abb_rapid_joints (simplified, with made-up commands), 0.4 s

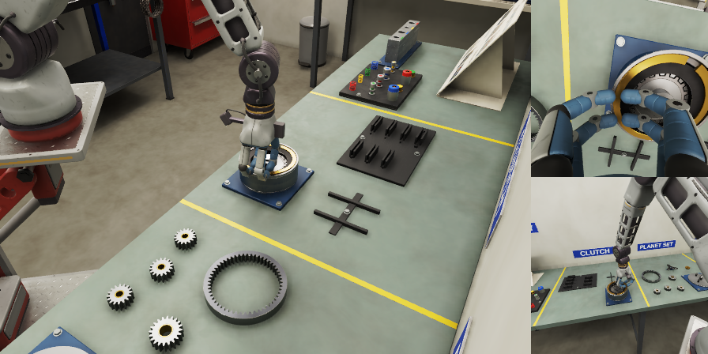R joints 19 41 113 -7 27 -73, 681 -175 944, -3 -5 -100, 49 87 -5, 6, tips 19 -12 130, 18 10 131, -18 10 131, -18 -11 131. Torso joints 538. Base. Camera 585 -927 1524, 11 78 -62, 99 -15 -1
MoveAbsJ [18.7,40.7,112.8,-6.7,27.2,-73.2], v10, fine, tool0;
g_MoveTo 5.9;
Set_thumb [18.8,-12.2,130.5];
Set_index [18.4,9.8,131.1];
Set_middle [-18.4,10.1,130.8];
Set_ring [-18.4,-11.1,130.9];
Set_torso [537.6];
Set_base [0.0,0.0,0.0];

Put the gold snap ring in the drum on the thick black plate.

MoveAbsJ [18.7,40.8,112.7,-6.6,27.2,-73.3], v10, fine, tool0;
g_MoveTo 11.8;
Set_thumb [18.8,-15.9,130.5];
Set_index [18.4,13.6,131.2];
Set_middle [-18.4,13.9,130.8];
Set_ring [-18.4,-14.7,130.7];
Set_base [-0.1,-0.2,0.0];
